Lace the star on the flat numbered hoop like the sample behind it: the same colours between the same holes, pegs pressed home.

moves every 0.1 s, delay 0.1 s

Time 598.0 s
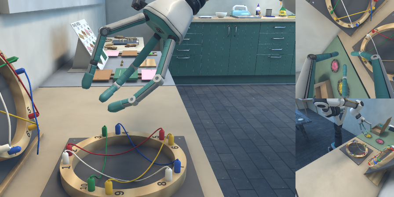C519 R482540365434570471565572525050t500469700i527515700m473516700e538460469

hold
hold
hold
hold
hold
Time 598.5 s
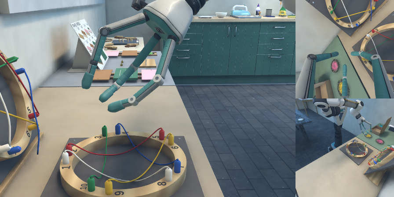C519 R482540365434570471565572525050t500469700i527515700m473516700e538460469

done
